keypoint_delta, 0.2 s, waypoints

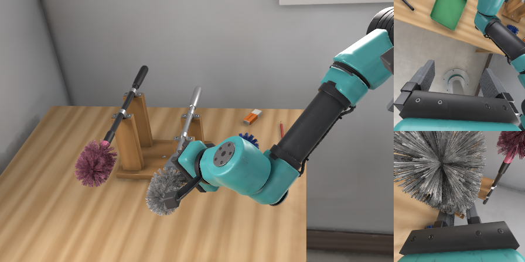R -104 652 778, -65 47 60, -53 -84 10, 25. L 259 431 559, -44 90 9, 6 -6 100, 94. Camera 1575, -6 59 81, 100 10 0

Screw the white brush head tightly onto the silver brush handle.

R483477502538533491522547495 L500500500
